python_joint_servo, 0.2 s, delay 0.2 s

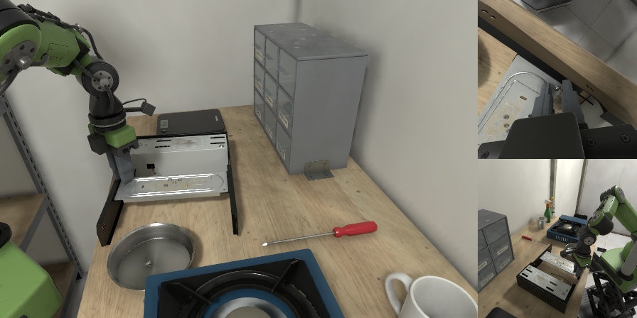R joints -60 48 63 99 56 38 162, 19 413 934, 0 0 -100, -100 4 0, 16. Torso joints 193. Camera 563 84 1335, -48 69 -54, 83 56 -2
arm.servo_j([-1.043, 0.830, 1.102, 1.725, 0.985, 0.658, 2.832])
arm.gripper.move(0.016)
torso.move(0.193)

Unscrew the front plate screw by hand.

arm.servo_j([-1.044, 0.830, 1.101, 1.723, 0.985, 0.659, 2.831])
arm.gripper.move(0.000)
